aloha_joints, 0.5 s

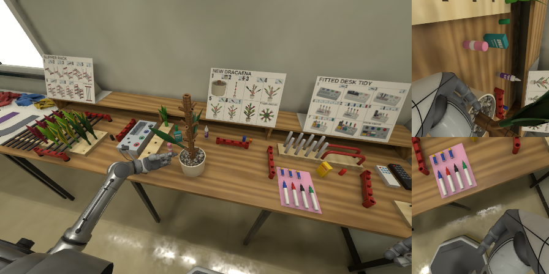R joints 33 122 -74 123 -48 45 -139, 297 -392 269, -35 75 -55, 47 -37 -80, 14, tips 15 29 134, 16 72 136, 7 47 80, -11 44 71. L joints -6 30 2 114 76 -49 100, 567 278 151, 44 -88 21, -57 -9 82, 43, tips 12 -10 134, 16 -91 135, 7 -47 80, -11 -44 72. Torso joints 750. Base. Camera 133 18 714, 71 16 -69, 22 -98 0
[-0.103, 0.520, 0.036, 1.996, 1.334, -0.853, 1.739, 0.41, 0.012, -0.010, 0.134, 0.016, -0.091, 0.135, 0.007, -0.047, 0.080, -0.011, -0.044, 0.072, 0.584, 2.133, -1.300, 2.151, -0.845, 0.794, -2.427, 0.13, 0.015, 0.029, 0.134, 0.016, 0.072, 0.136, 0.007, 0.047, 0.080, -0.011, 0.044, 0.071, 0.750, 0.000, 0.000, 0.000]

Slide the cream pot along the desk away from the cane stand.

[-0.120, 0.562, -0.014, 2.052, 1.138, -0.826, 1.599, 0.41, 0.012, -0.010, 0.134, 0.016, -0.091, 0.135, 0.007, -0.047, 0.080, -0.010, -0.043, 0.071, 0.584, 2.133, -1.300, 2.151, -0.845, 0.793, -2.428, 0.14, 0.016, 0.029, 0.134, 0.017, 0.073, 0.135, 0.007, 0.047, 0.080, -0.011, 0.044, 0.071, 0.750, 0.000, 0.000, 0.000]
